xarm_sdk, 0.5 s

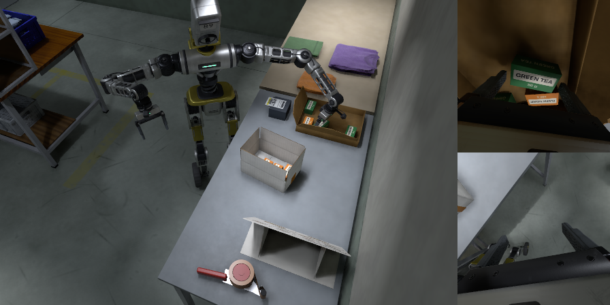R 407 -321 308, 32 11 -94, 34 -94 0, 110. L 295 612 49, -20 -13 -97, 54 -84 0, 106. Base. Camera 1503 -121 1411, -63 9 -77, 19 98 -4
right.set_servo_cartesian([406.8, -320.5, 307.5, 179.9, -19.9, 19.8])
right.set_gripper_position(849)
left.set_servo_cartesian([294.7, 611.7, 48.6, 180.0, 13.8, 32.8])
left.set_gripper_position(820)
base.move(0.0, 0.0, 0.0)

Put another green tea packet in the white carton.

right.set_servo_cartesian([406.8, -320.6, 307.4, 179.9, -19.9, 19.8])
left.set_servo_cartesian([290.4, 608.9, 27.2, 180.0, 13.7, 32.8])
left.set_gripper_position(635)
base.move(-0.2, 0.0, 0.0)
